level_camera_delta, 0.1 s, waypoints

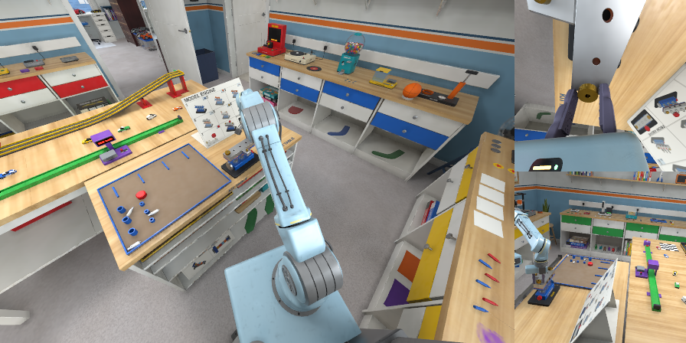R -47 557 747, 0 100 0, -97 0 25, 33. Base. Camera 696, 0 75 66, 100 0 0

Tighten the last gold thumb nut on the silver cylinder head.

R500500493500446500501 B500500500
